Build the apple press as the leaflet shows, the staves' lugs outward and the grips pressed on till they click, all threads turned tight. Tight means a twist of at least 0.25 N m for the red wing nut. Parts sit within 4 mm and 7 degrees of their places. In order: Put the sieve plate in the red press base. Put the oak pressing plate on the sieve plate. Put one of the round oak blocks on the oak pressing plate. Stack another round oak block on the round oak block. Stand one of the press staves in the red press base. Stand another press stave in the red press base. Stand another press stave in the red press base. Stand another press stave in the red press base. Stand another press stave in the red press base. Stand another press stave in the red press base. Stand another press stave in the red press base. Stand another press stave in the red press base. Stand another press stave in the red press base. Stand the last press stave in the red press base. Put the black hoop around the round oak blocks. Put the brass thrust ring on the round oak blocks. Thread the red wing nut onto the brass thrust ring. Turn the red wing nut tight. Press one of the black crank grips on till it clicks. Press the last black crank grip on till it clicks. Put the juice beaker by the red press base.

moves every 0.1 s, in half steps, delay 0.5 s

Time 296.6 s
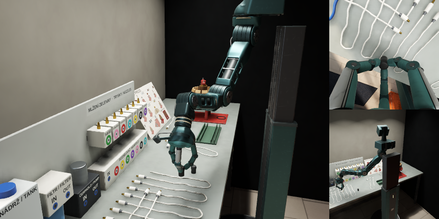C517 R512621482500600501533499594017t500482650i515508649m487508649e559574546

R513482637502522499500
R517480639500526500500
R517480639500530500500
R518482641500534500500
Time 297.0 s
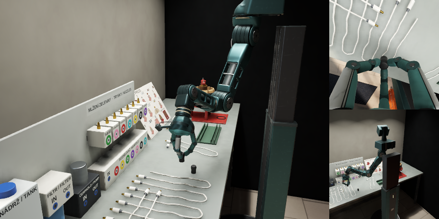C517 R514619505502600504540496592017t500482650i515508649m487508649e565584561

R517480639500540500500
R519480639499544498500
R519480639499546498500
R520480640501550497500
